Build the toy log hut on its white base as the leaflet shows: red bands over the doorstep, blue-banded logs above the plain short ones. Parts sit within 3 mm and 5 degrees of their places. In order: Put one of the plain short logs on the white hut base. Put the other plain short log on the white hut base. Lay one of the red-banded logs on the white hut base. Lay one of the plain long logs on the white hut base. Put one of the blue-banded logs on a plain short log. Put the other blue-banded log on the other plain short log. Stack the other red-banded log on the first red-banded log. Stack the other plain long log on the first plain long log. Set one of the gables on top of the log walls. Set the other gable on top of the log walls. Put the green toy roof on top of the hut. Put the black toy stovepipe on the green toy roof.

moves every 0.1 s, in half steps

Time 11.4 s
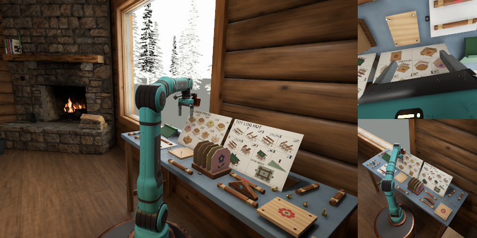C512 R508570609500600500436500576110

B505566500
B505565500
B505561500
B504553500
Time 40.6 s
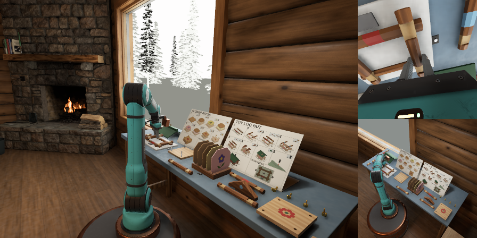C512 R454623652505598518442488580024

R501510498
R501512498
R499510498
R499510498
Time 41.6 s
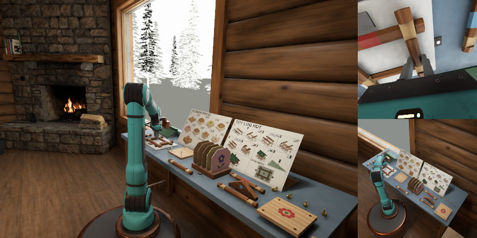C512 R454627652505598518442489581023

R499500498500500500512
hold
hold
R499496496
R498482494
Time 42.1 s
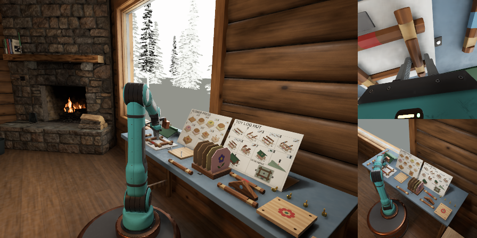C512 R454627652505598518442489581035

R498458492
R498440507500500500508
R496434532499500498500
R495446574501502496500
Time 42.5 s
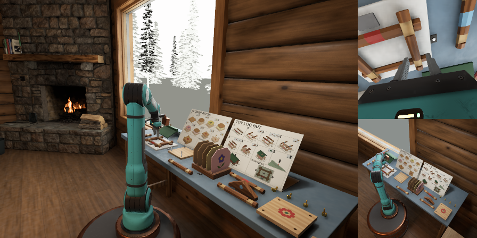C512 R454619653506598518442489581043

R494456611502502493500
R493468638502502491500
R495478652501504487500
R495484659502504485500
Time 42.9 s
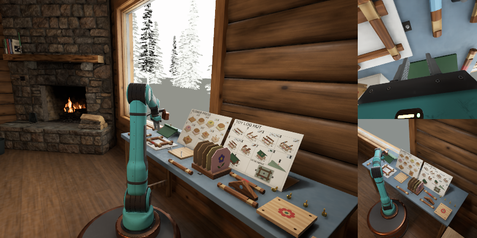C512 R453613675511598518442491581043

R497488660504504484500
R497488660504504484500
R499490660504504484500
R497492660502504485500
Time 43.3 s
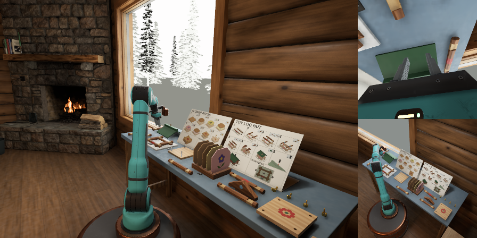C512 R453611703520596518444496583043

R495496659502504485500
R499502651503504487500
R504512638503504489500
R509520610
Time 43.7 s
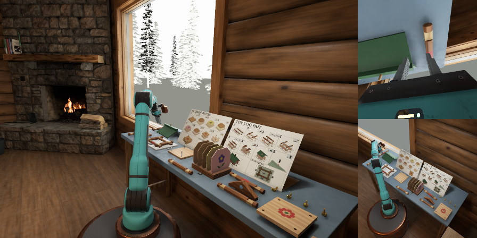C512 R453612729528594518446500584043

R512528577
R514524544
R509514518
hold
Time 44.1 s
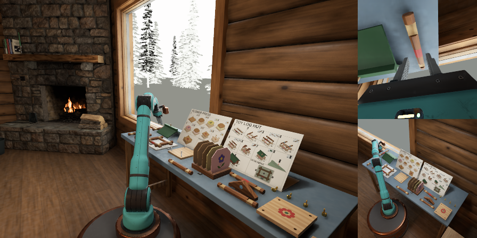C512 R455617740529594519446500584043

hold
hold
R504510501
R510524506
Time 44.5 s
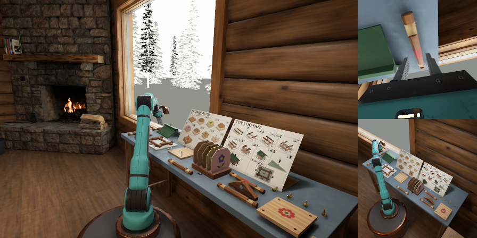C512 R455618740529594519446500584043

R515540509
R517548510
R517546508501500498500
R514540507
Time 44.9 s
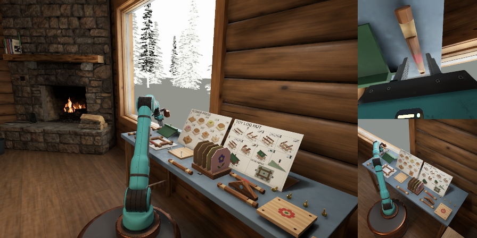C512 R458626742530593519446500584043

R509528504
R505516503
R502506499
hold
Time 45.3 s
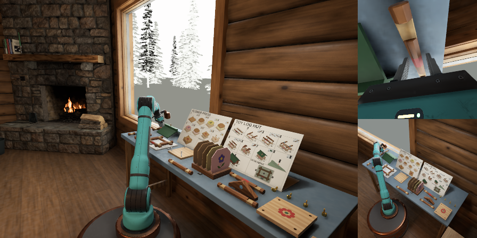C512 R459630743530593519446500584043

hold
R499496498500500500460
R499496498500500500460
R499496498500500500460
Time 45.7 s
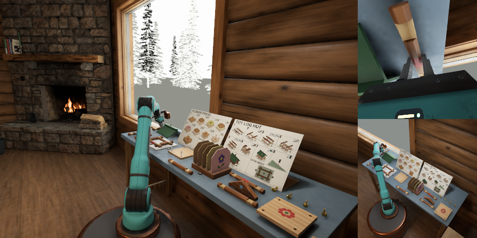C512 R459630743530593519446500584023

hold
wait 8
R490476492
R479456483500498500500
R460434457500488500500
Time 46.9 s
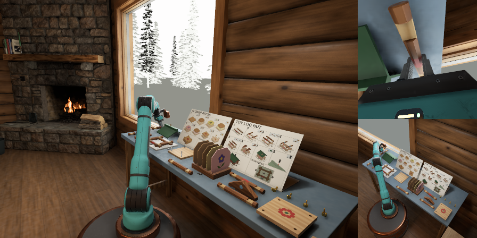C512 R457626742530593519446500584023

R448428429500476500500
R444428397501462502500
R446434374501452502500
R456446357501442502500
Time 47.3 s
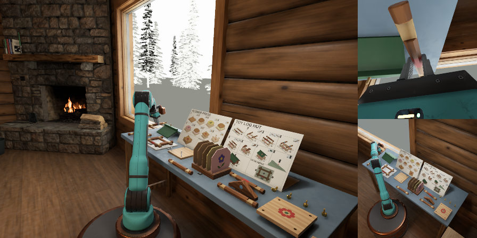C512 R447615725525593526428500569023

R466456348500436500500
R483468343500432500500
R499478341500428500500
R515490341500426500500
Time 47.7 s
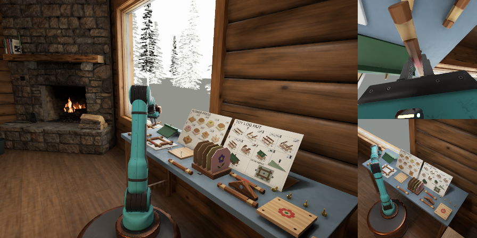C512 R445610698513593534406500535023

R526498340500424500500
R529502339498424501500
R529506339498424501500
R525504338498426501500
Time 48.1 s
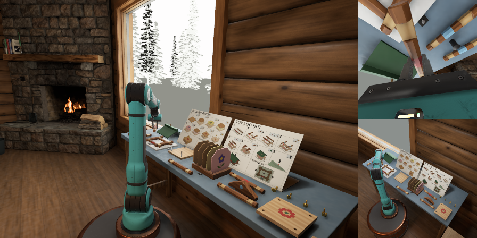C512 R449611671497593536401500490023

R521504337500430500500
R514502335500436500500
R508504336498442501500
R503510348498452501500
